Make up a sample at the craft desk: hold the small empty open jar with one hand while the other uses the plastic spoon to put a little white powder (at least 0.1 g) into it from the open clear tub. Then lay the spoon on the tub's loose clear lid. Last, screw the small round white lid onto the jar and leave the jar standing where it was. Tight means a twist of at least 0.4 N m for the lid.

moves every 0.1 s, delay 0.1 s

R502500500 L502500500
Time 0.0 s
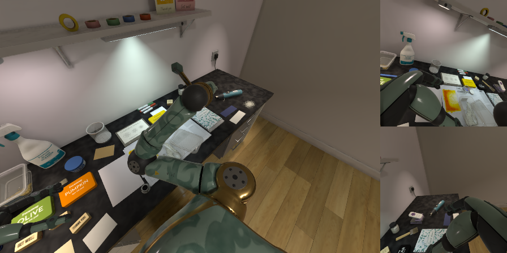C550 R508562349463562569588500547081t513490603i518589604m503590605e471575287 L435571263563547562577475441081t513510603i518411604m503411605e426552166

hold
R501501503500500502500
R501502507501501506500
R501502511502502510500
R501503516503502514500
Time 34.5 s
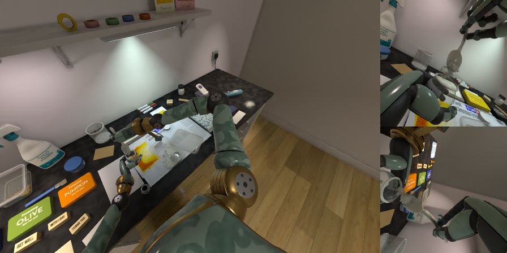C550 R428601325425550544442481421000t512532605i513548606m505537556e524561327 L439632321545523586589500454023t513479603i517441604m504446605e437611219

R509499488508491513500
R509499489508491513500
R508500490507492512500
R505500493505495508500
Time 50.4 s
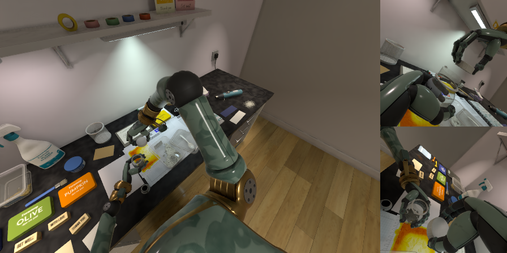C550 R449610323498600499407498463036t512513604i518561605m503562605e499533303 L450629314575513565564510424019t512476602i517443603m503447604e444618215

R495502477500483500500e493507501
R494502477500483500500
R495502479500485500500
R496501482500488500500
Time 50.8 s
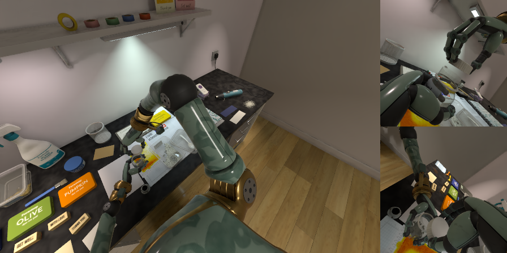C550 R447611314498600499420498440036t512513604i518561605m503562605e496534302 L450629314575513565564510424019t512476602i517443603m503447604e443618215

R498500489499493501500
R500500495
R501500498500500500500
hold
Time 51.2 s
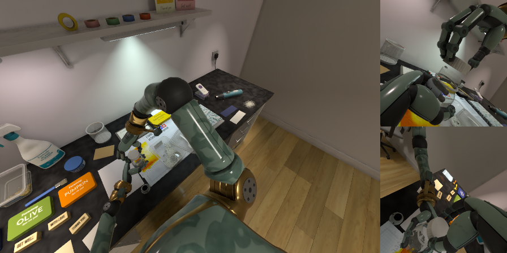C550 R446611309498600498428497431036t512513604i518561605m503562605e495535301 L451629314575513565564510424019t512476602i517443603m503447604e444618215

hold
R502501498501500501500 L501499498499500499500
R503502496 L501499497498500498500
R503502496501500502500 L501499497498500498500
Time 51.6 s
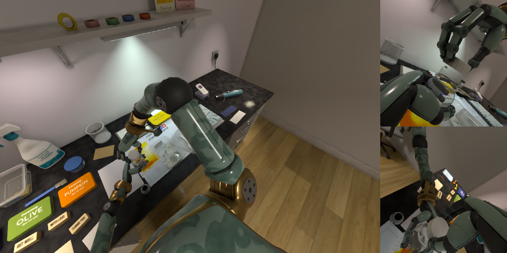C550 R446611309498600498428497431036t512513604i518561605m503562605e495534301 L451629314575513565564509424019t512476602i517443603m503447604e443618215

R502502496 L501499497498500499500
R502502497
R501502498
Rt502523495 L501499498500500499500
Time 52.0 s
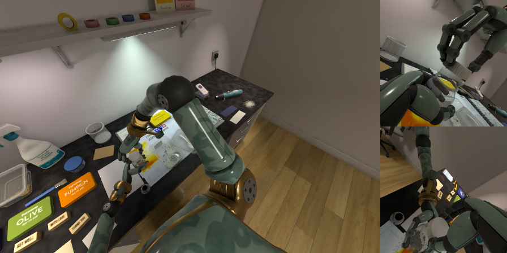C550 R447612309496600499428496431036t512513604i518561605m503562605e496534302 L451629314575513564564505424019t512476602i517443603m503447604e441617214

hold
L501499498500500500500
hold
Lt505470488
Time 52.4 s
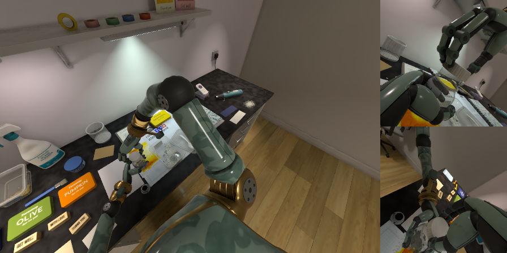C550 R447613309496600499428496431036t512513604i518561605m503562605e496534302 L451629314576513564564505424019t512476602i517443603m503447604e441617214

hold
R500500499
R500501500
hold
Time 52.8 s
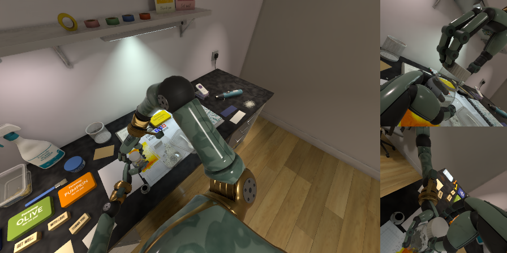C550 R447613309496600499428496431036t512513604i518561605m503562605e496534302 L451629314576513564564505424019t513476603i517443603m503447604e441617214

hold
hold
R501500498
R500502498
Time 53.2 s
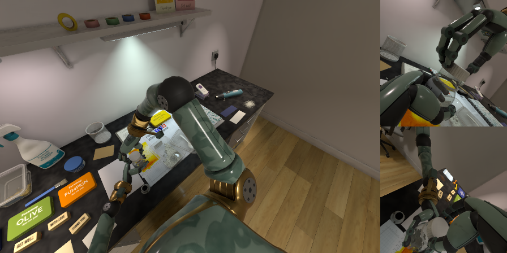C550 R447613309496600499428496431036t512513604i518561605m503562605e496535302 L451629314576513564564505424019t513476603i517443603m503447604e441617214

R500503498
R501504499
R501505499
R501505498
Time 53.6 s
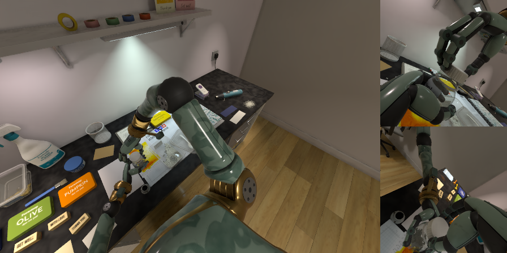C550 R446614309496600499428496431036t512513604i518561605m503562605e495535302 L451629314576513564564505424019t513476603i517443603m503447604e441617214

hold
Lt502470488
hold
hold
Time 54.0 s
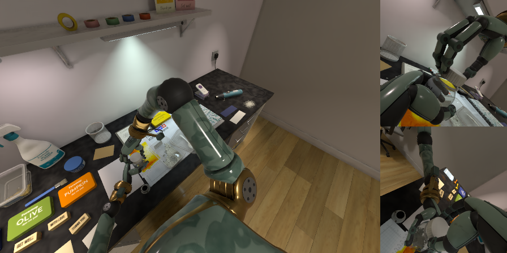C550 R447616309496600499428497431036t512513605i518561605m503562605e495536303 L451629314576513564564505424019t513476603i517443603m503447603e441617214

R500501499
hold
hold
hold
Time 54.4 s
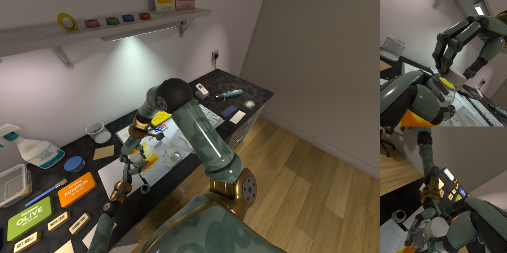C550 R446616309496600499428497431036t513513605i518561605m503562605e495536303 L451629314576513564564504423019t512476602i517443603m502447603e441617214

R500500498500514500500t503533490i499479494m501487496
R500500498499528501500t504539485i499475491m501485494
R499500499498540501500t505541484i499474491m501483494e516490503
R498500500498545501500
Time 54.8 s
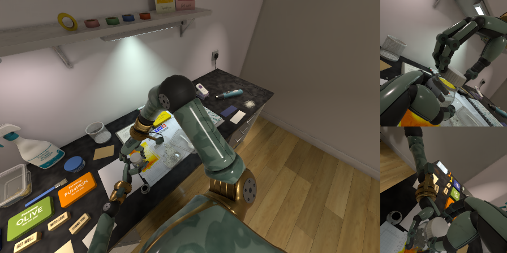C550 R446616309496600500415496447036t513513604i518561605m504562605e497533302 L451629313576513564564504423019t512476602i517443603m502447603e441617214

R501502498498536499500e528506526
R503503497498524498500e535525541
R502501500499519500500
R500500502500519501500
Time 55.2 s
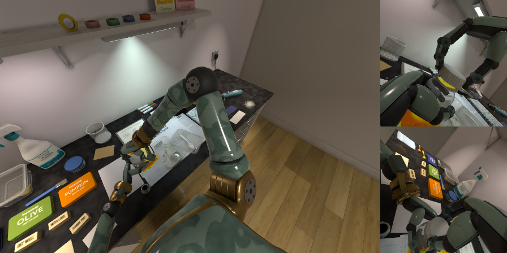C550 R446616309497600499400497497035t513513605i519560605m504562605e510536313 L451629314576513564564505423018t510476602i517443603m503447603e441617215

R500500500500519500500
R499501498499524500500
R499501499498537500500 L499499497
R500501500498547500500
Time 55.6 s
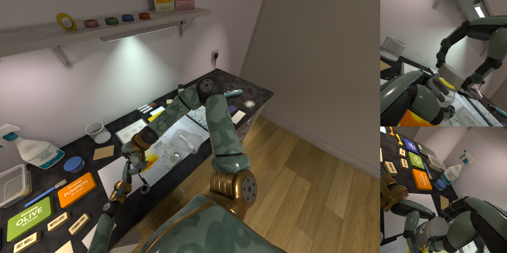C550 R446616309496600499404496528035t513513605i519560605m504561605e514543319 L451629313576513564564505423019t511476602i517443603m503447603e441617214

R501501500498550500500
R501501500498551500500
R501501500498551500500
R501501500497551499500
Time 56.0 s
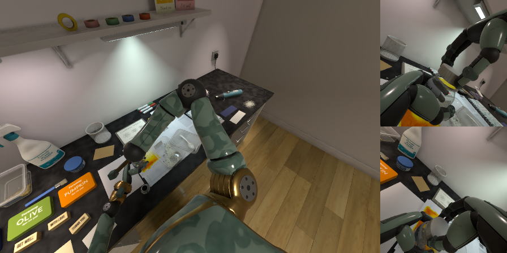C550 R446616310495600500448498585035t513513605i519560605m504561605e501543314 L451629314576513564564504424019t512476602i517443603m502447603e441617214

R502500499497551500500
R502501499497551500500t504543482i497472489m500482494
R502501499497550500500e476519488
R502501499497540500500t503540485i496475491m499484495
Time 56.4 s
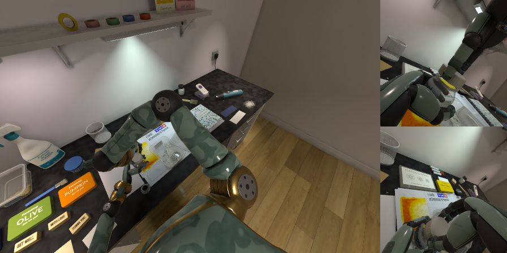C550 R446616310496600500522501597035t513513605i521560605m504561605e488545305 L451629314575513564564504424018t512476602i517443603m502448603e441617214

R501501499498521500500t504525494i493487496m499493498
Rt504503500i493506500m499505500 Lt505470488
Rt502494500i498512500m500510500
Rt501493500i499512500m500510500
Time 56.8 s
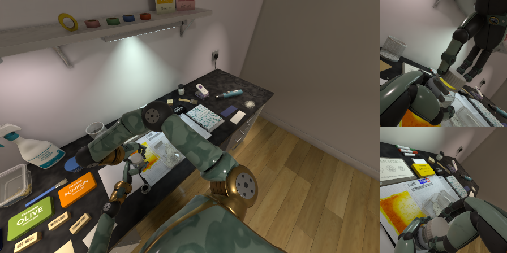C550 R447616310497600500557502582037t512513605i519561605m503563605e484549302 L451629313575513564564505424018t511476602i517443603m502447603e442617214

Rt500492500i499511500m500508500
Rt500496500i499504500m500502500
Rt500499500i499500500
R501500499501490501500t500501500i500498500
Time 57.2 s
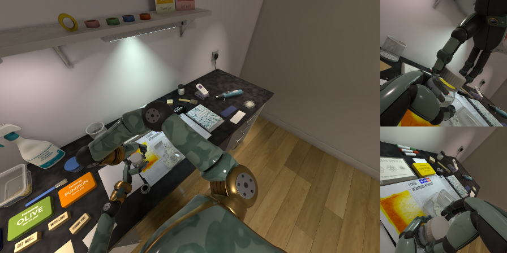C550 R446616310496600499556503583055t513506605i518574605m504573605e484549302 L451629314576513564564505424018t512476602i517443603m503447603e442617215

R500499499502470501500
R500499499502454500500e518489513
R501499499502449500500
R501500499502448501500
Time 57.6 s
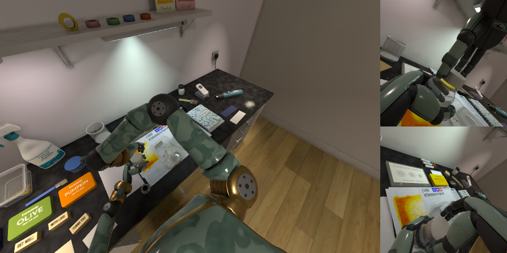C550 R446616310496600500520501598053t513507605i518572605m504572605e489545305 L451629314576513564564505424018t512476602i517443603m503447603e442617215

R500500498503448500500e529496520
R500500498503449500500
R500500498502449500500
R501500498502449500500
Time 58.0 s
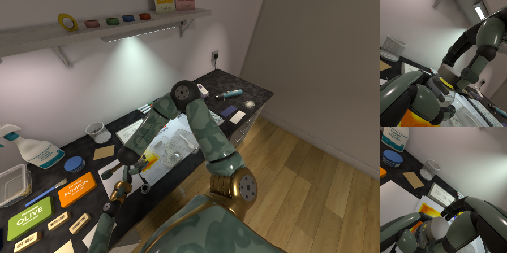C550 R446616310496600500444498583053t513507605i518572605m504572605e502542314 L451629314576513564564505424018t512476602i517443603m503447603e441617215

R501499498503449500500
R501499497502454501500
R501500497501465501500
R500501496501473500500
